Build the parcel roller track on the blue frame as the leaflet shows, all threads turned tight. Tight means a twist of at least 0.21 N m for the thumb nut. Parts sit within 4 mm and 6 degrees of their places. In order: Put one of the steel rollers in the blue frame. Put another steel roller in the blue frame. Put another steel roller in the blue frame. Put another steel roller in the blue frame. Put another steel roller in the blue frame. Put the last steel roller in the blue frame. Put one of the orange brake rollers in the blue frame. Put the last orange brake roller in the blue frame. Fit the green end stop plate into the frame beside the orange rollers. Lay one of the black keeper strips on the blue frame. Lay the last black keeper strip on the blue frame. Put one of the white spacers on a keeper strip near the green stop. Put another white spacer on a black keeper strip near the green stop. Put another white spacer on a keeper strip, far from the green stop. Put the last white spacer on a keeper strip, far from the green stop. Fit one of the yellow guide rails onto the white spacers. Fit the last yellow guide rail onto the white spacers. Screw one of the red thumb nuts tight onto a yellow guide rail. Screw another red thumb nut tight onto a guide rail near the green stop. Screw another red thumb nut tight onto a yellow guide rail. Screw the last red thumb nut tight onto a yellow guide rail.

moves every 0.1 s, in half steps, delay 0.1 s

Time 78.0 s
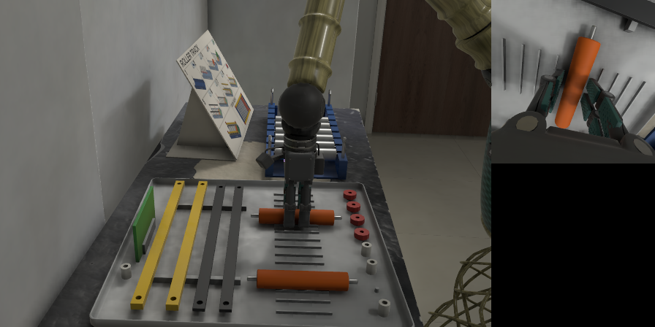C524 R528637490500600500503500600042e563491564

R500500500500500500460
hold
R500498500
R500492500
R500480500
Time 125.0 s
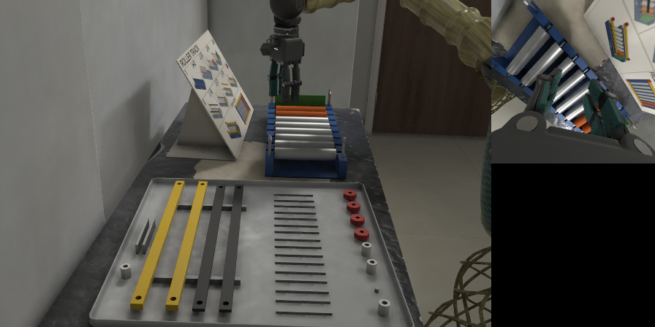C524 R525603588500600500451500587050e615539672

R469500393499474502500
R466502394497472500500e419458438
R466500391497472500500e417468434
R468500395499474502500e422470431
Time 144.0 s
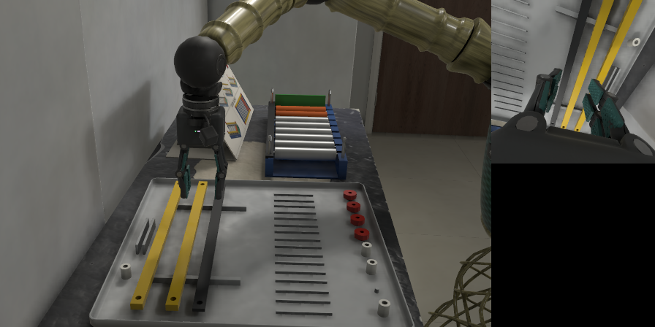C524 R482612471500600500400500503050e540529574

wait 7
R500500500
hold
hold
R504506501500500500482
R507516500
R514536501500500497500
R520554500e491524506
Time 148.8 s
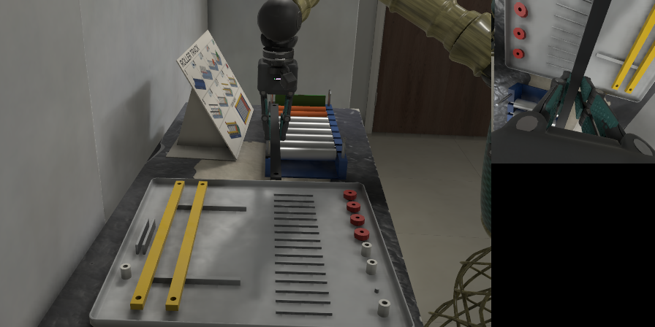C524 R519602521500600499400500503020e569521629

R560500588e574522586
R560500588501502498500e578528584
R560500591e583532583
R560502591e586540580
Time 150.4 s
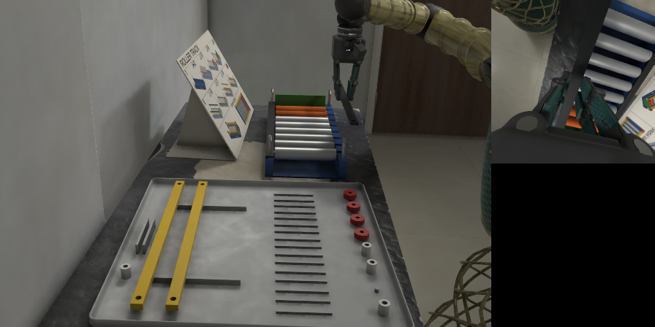C524 R568604598500600499400500505020e647574685

R505530506
R500514500
R501504498
hold
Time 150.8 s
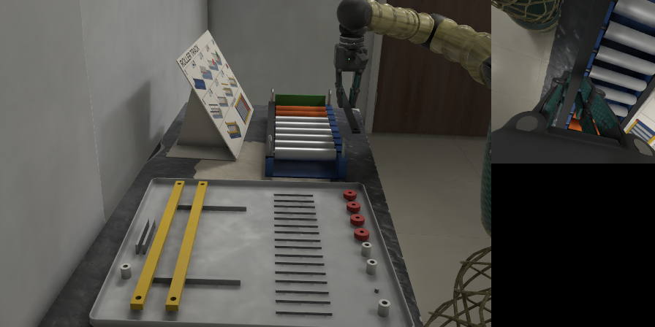C524 R569610601500600499400500505020e651579685

R500500500
hold
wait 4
R500498497
hold
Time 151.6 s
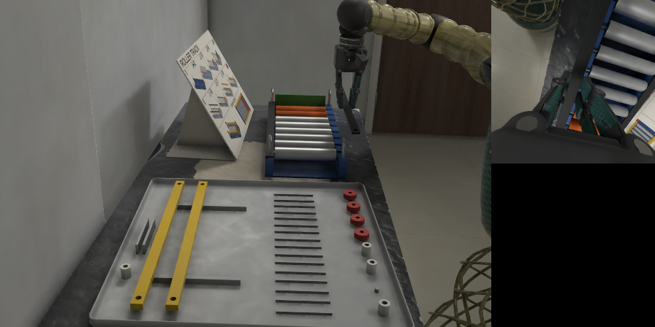C524 R569611601500600499400500505020e652580685

hold
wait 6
R496502499
R488504499
R477506501
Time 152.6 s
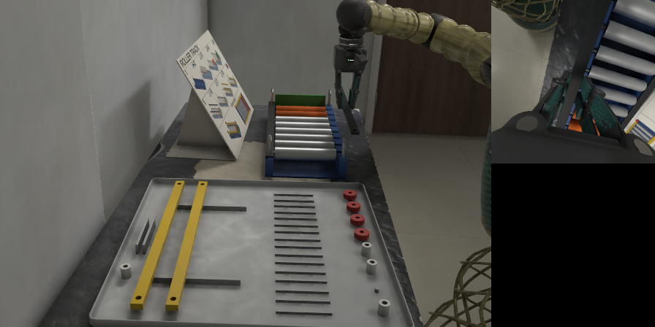C524 R569611601500600499400500505020e651579685

R470508500
R477512501
R488512499
R496510499
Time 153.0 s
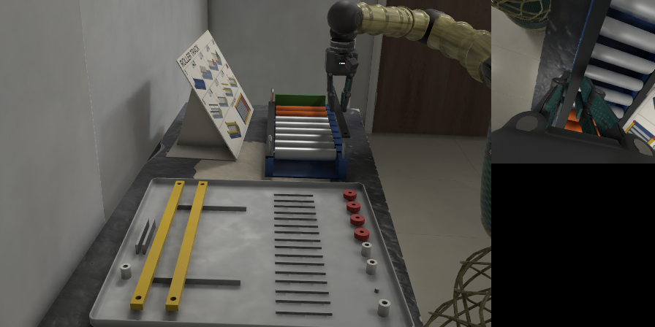C524 R564613601501600499400501505020e648576685

R498508499
R501504498
hold
hold
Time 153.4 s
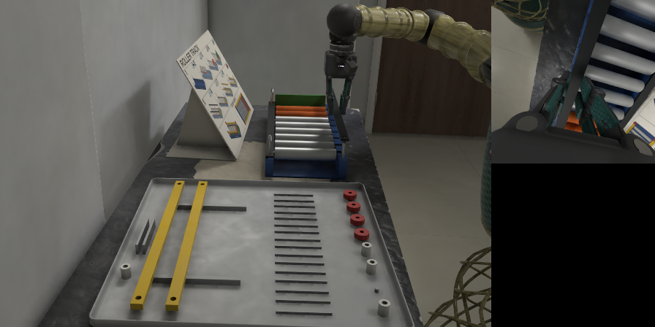C524 R563615601500600499400500505020e648576685

hold
R500502500
R500504500
R501506498
R501508498
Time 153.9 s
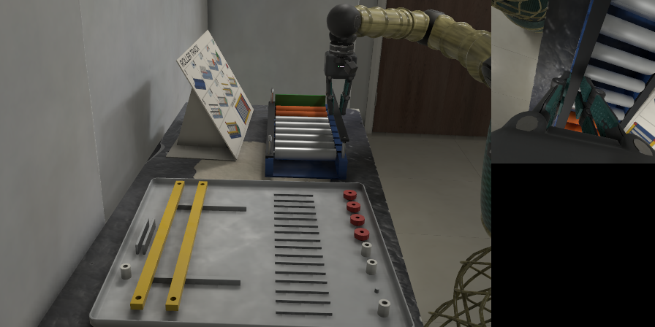C524 R563615601500600499400500505020e648576685

R500508497
R500508497
R500506500
R500504500
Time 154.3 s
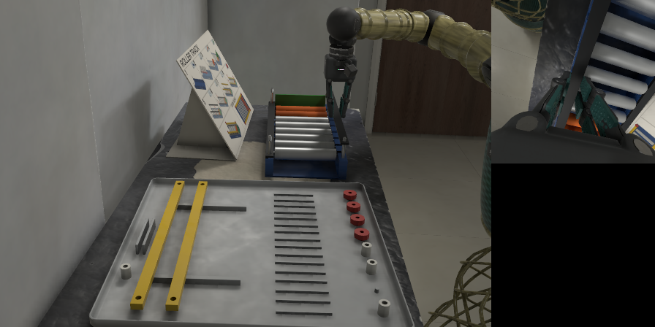C524 R563617601500600500400500505020e648576685

hold
hold
hold
R501498498
R500494500
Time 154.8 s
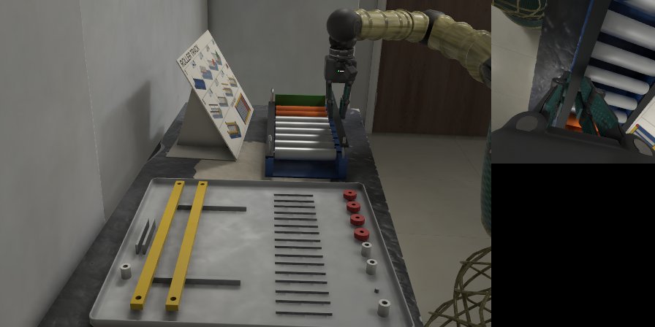C524 R563618601500600500400500505020e648576685

R500494503
R501496506
hold
hold
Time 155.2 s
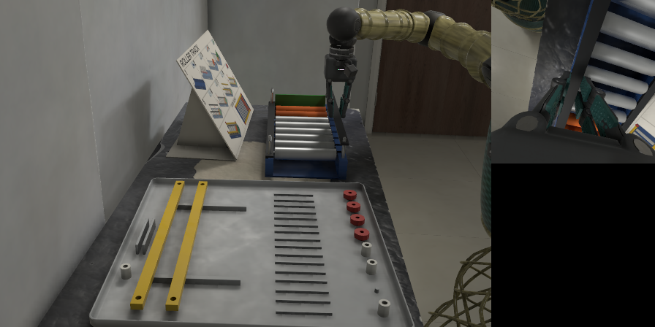C524 R563617601500600499400500505020e649577685

hold
R500500500
R500498497
R502498497
R505498496
R507500497
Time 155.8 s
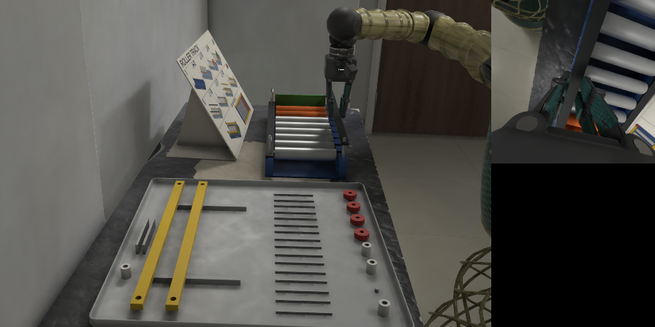C524 R563617601500600499400500505020e649577685

hold
hold
R501500498
R498500499
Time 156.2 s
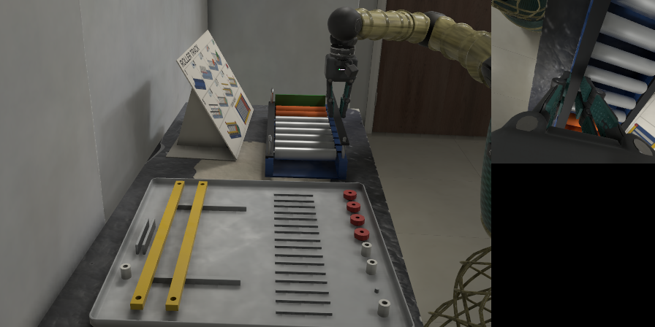C524 R563617601499600499400499505020e649577685

hold
R498502499
hold
hold
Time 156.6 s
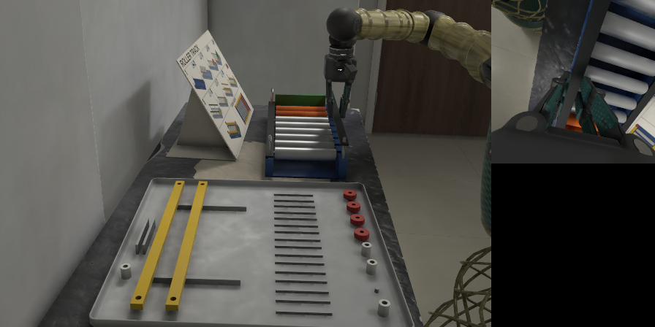C524 R563618601500600499400500505020e648577685

R501500498
R501502498
hold
hold
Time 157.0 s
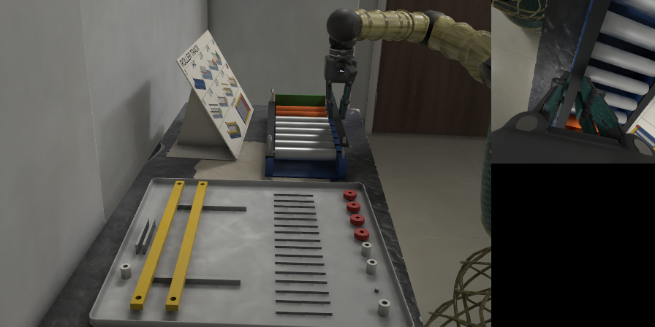C524 R563618601500600499400500505020e648577685

hold
R501500498
R501504498
R501510498
R500518500
R500524500
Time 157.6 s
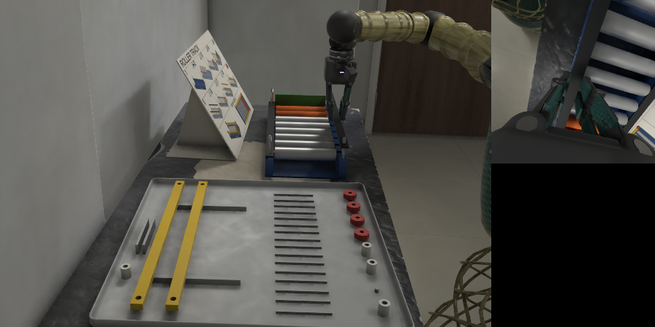C524 R563619601500600499400500505020e649577685

R498528499
R500520497
R501510498
R500504500
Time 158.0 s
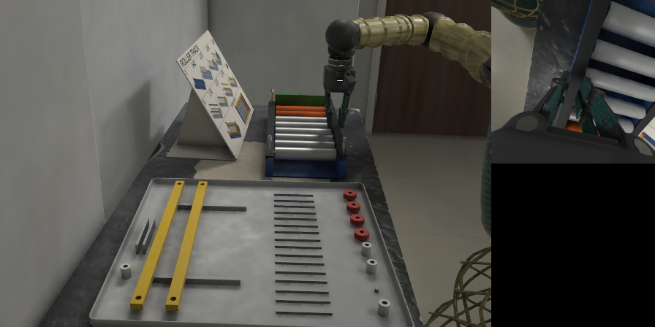C524 R563625601500600499400500505020e649578685

hold
hold
R501500498500500500510
hold
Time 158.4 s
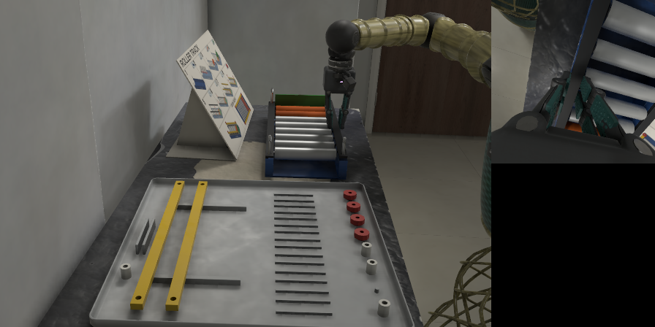C524 R563625601500600499400500505020e649578685

hold
hold
R498496499
R498488499
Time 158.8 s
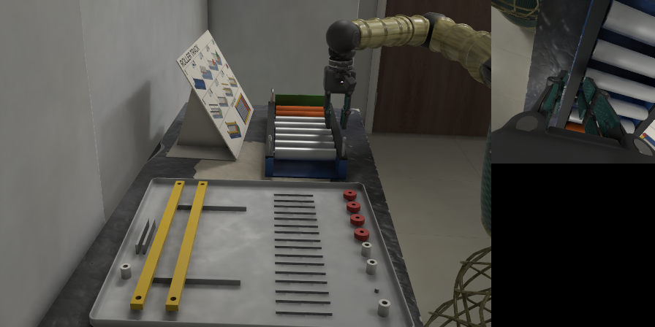C524 R563625601500600499400500505030e649578685

R501468496500498500500
R501446488500496500500
R499438464500490500500
R495444432500482500500
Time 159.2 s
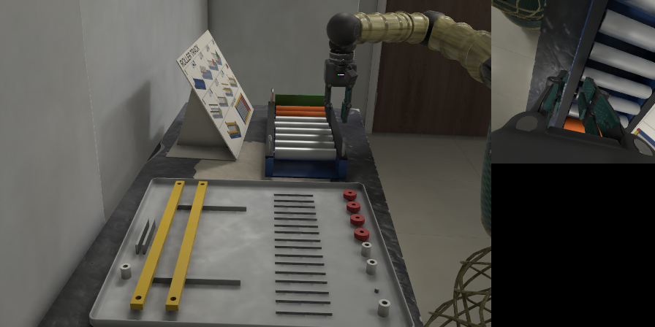C524 R563619600500600499400500504030e648576685

R494460406501476498500e417412484
R496476393500472500500
R497490389500470500500
R496496390500470500500
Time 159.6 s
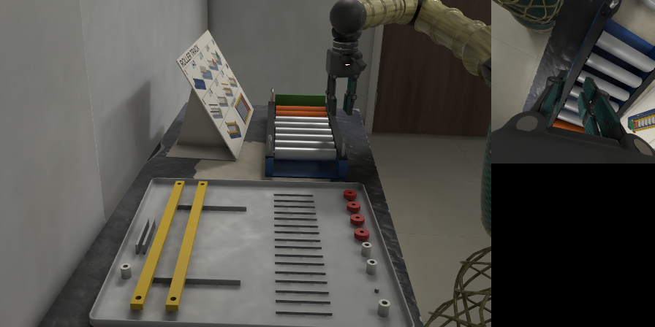C524 R563610582500600500401500487030e631558681

R495500388498470499500
R496500386498470499500e393424437
R494500389497470500500
R494500389497470500500
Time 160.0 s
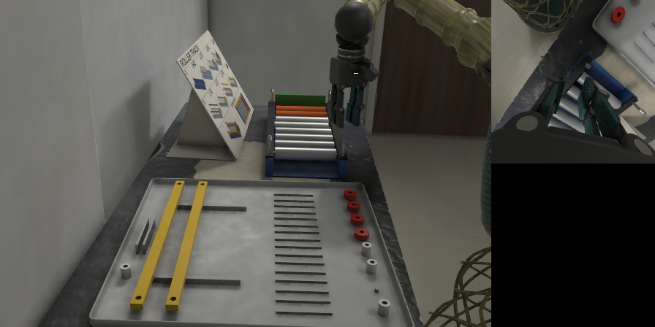C524 R562609557500600501406501465030e607538668

R495500388497470500500
R496500386497470500500e402452407
R495500388497470500500e406464405
R494502389498470499500e411466398
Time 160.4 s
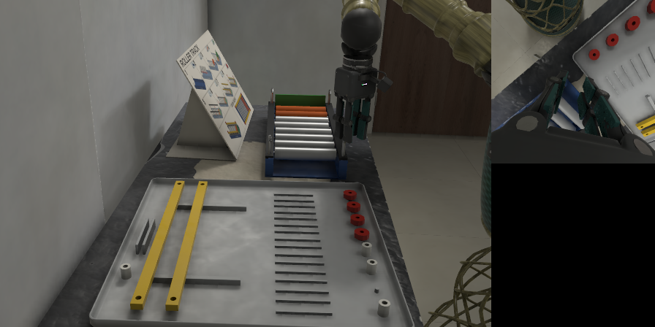C524 R561609533500600501417500445030e585524648

R494500389500470500500e418470396
R493500386499470502500e422478394
R495500388497470500500e429484394
R495502388497470500500e434490393
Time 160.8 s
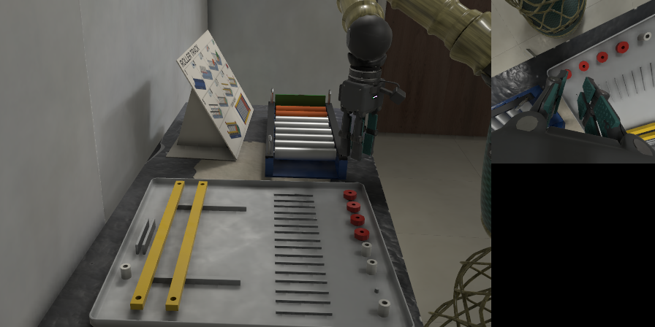C524 R560609509500600501431501428030e567517624

R494504389497470500500e441498390
R495508388498468499500e444502390
R494514392498470499500e450508389
R493524394499472502500e452516393
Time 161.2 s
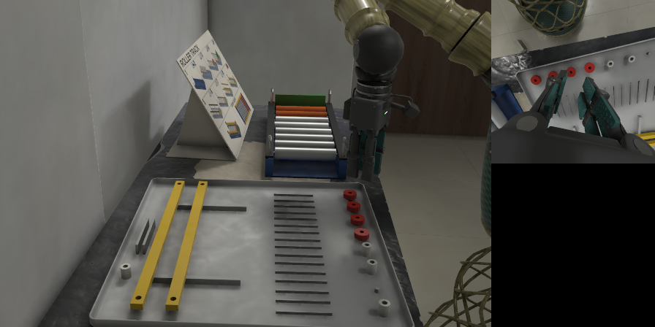C524 R560610485500600501450501414030e554515599

R495536405499474502500e456526404
R496550423497480500500e463532419
R496556450497486500500e472532443
R498554476e480530470
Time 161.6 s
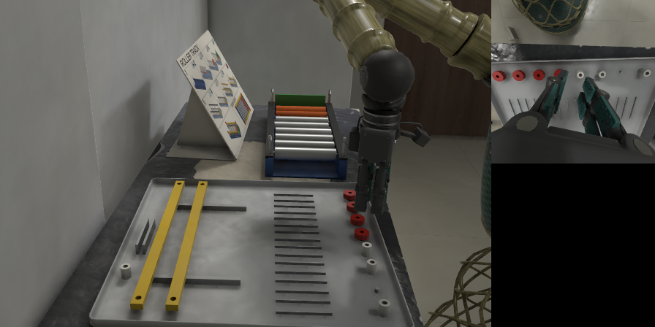C524 R559617464500600501467501406030e545520577

R497542493
R498524499
R500510500
R500504500
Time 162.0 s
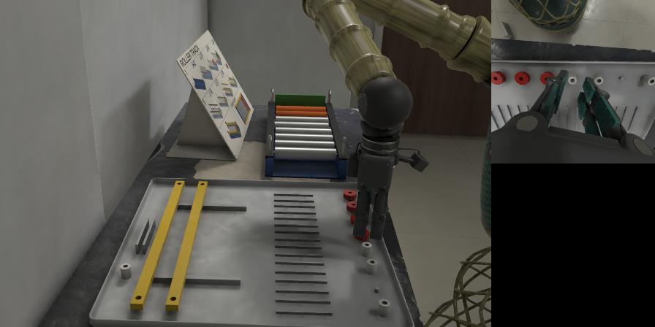C524 R559626461500600500469500405030e542524572

hold
hold
hold
hold
R500508500
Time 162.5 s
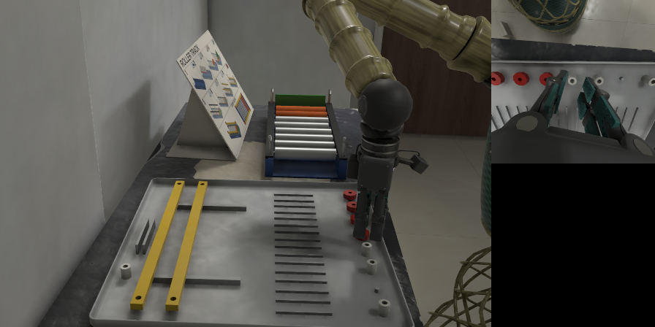C524 R559627461500600500469500405030e542524572

R502516501
R502532501
R502542501e489524492
R502536501500498500500e489524495
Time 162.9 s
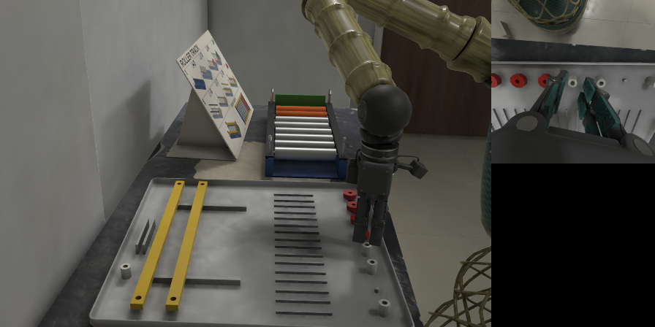C524 R559631462500600500469500405030e541526571

R500522500
hold
hold
R500500500
